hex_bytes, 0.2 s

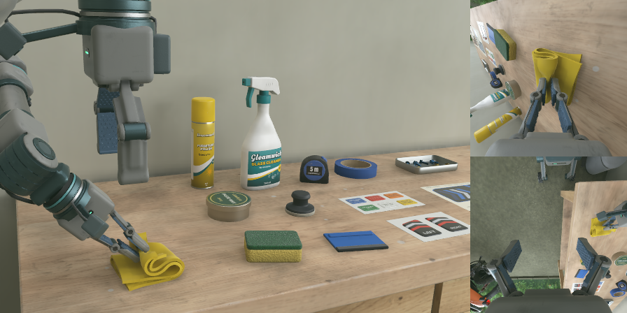R -108 146 475, 0 100 0, -41 0 91, 96. L -150 364 743, 61 72 33, -64 69 -33, 8. Base. Camera 1285, 1 27 96, 100 -3 0

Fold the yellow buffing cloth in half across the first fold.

8008008008008008000008067F8811800800800EFD800800800
